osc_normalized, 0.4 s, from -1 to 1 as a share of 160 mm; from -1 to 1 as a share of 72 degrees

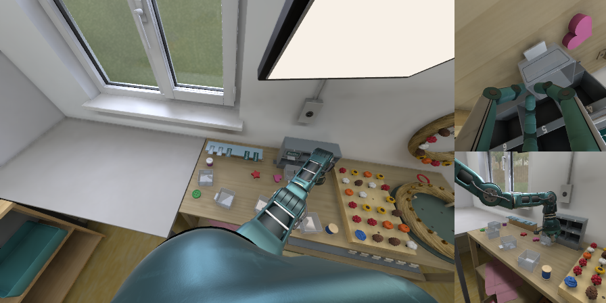R 369 -532 52, 50 -21 -84, 87 7 49, 15, tips 0 -16 152, 14 8 153, -13 7 152. Base. Camera 101 -26 765, 59 -21 -78, -33 -94 0

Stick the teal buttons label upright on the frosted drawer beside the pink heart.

[0.032, 0.167, 0.188, -0.021, -0.015, -0.045, 0.81, 0.000, 0.000, 0.000, 0.000, 0.000, 0.000, 0.000, 0.000, 0.000, 0.000, 0.000, 0.000]
